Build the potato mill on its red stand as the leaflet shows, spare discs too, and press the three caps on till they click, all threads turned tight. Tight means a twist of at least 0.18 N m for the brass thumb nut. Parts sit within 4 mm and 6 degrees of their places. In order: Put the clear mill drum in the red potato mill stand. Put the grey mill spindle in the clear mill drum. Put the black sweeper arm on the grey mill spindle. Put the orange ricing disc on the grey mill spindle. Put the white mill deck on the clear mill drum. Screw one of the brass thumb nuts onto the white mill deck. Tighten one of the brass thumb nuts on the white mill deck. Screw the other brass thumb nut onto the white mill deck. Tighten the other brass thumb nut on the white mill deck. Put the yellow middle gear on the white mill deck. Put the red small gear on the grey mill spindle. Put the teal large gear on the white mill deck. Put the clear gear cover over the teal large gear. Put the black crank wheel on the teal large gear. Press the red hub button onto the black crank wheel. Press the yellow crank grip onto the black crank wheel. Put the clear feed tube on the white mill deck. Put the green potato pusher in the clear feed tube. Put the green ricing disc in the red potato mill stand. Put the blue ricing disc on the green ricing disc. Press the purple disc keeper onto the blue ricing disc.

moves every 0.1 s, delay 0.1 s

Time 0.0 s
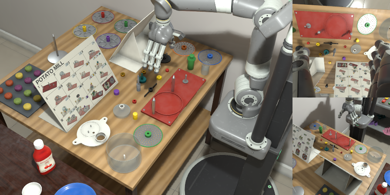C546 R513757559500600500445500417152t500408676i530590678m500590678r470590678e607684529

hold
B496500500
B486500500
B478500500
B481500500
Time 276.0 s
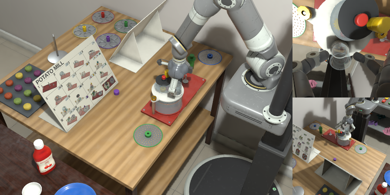C546 R534804557501600504539495592057t500459665i530620662m500539667r470623658e566650513

R500481500i500504496r500501499
R500484500
R500491500
hold
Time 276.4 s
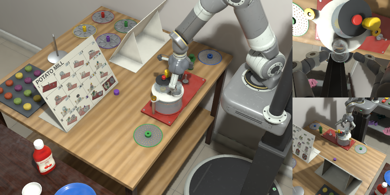C546 R534797557501600504539496592058t500458665i530624658m500539667r470624657e572647512

hold
hold
R502490507t500505495m500495493
R505483516t500505493
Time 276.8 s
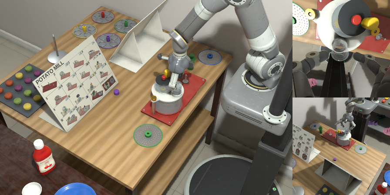C546 R534796557501600504538495592057t500458665i530624657m500539667r470624657e574646512

R510492530m500496494
R514506542t500502496m500496498
R515512548
R516511549t500501500
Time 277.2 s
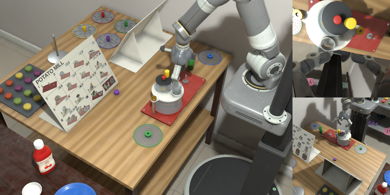C546 R539794572501600504538496592045t500464657i530624657m500533660r470625657e571647521

R516510548501500500500t500502501
R516511547t500503501
R515511548t500500501i500499501m500497499r500499501
R516511548t500502500i500501500m500499500r500501500
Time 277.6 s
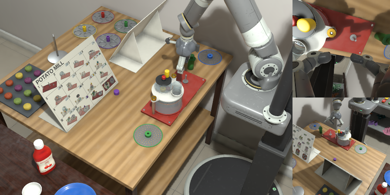C546 R546799593502600504538496592042t500466658i530624657m500531660r470625657e564652536

R516510548
R516510548
R516511547e491517534
R515511547m500501500e492519533
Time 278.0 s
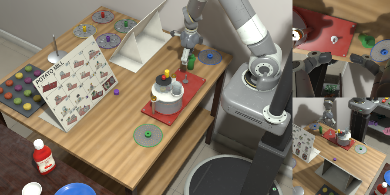C546 R554804615502600504538496592040t500467658i530624658m500530660r470624657e560659553

R515511546e497519534
R514513542e499518533
R509517527e498516526
R504520511e497513517
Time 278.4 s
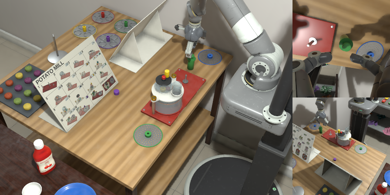C546 R560810634502600504538496592040t500467658i530623658m500531660r470624658e558668567

R501513502e498507507
Re500501501
hold
hold
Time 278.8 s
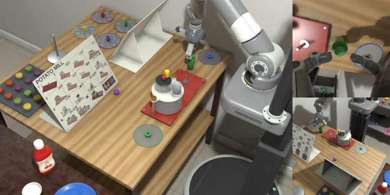C546 R561815636501600505538495592040t500467658i530623658m500531660r470624658e558670569

R500508500500500499500
R500516500
R499518500
R500515500
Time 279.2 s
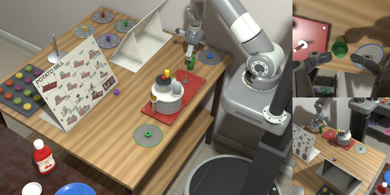C546 R561819636502600504538495592040t500467658i530623658m500531660r470624658e556674572

R500508500
hold
hold
hold
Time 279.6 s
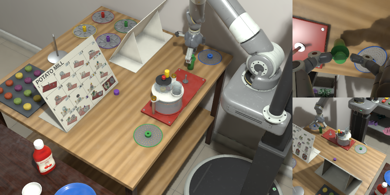C546 R560823636502600505538495592040t500467658i530623658m500531660r470624658e556675573

Rt500505500m500495500
hold
Rt500505500m500495500
Rt500504500m500495500
Rm500495500
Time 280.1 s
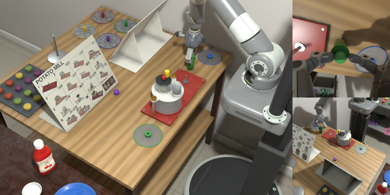C546 R560823636502600505538495592030t500472658i530623658m500525660r470624658e556675573

Rt500503500m500495500
Rt500503500m500495500
Rt500499500m500499500
Rt500501498i500500499m500497498r500499501
Rt500503498i500496503m500495497r500495504
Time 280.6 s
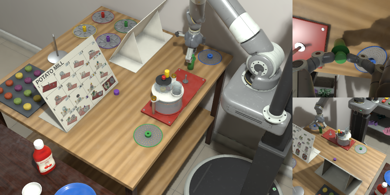C546 R560822636502600505538495592025t500473658i530623658m500521660r470624658e556675573

Rt500504498i500492506m500493497r500491507
Ri500493506r500492507
Rt500505498i500495503m500493497r500492506
Ri500498502m500493498r500492506
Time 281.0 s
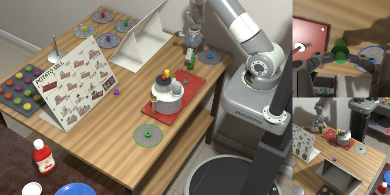C546 R560823636502600505538495592023t500474658i530612668m500520659r470616664e556675573

R500497500i500497502r500492505
R500492500t500505498i500493504r500492505
R500489500
R500489500i500496502m500493497r500493504
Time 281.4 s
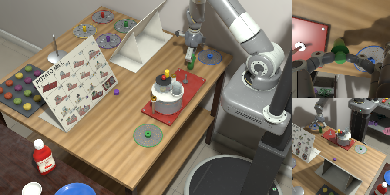C546 R561820636502600505538495592023t500474658i530606671m500520660r470606671e557673571

R500491500i500496502
Ri500495502
Rr500497501
Ri500496502
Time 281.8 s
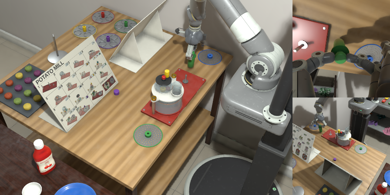C546 R561817636502600505538495592023t500474658i530599674m500520660r470600674e557672570

Ri500496502r500497501
R499495495r500496501
R496486486
R492478475
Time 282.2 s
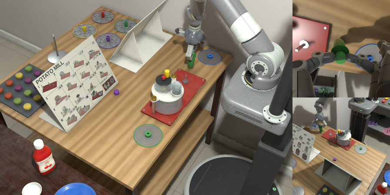C546 R560815633502600505538495592023t500474658i530595676m500520660r470595676e557669567

R488475465
R486475459
R486475458500501499500
R487475458
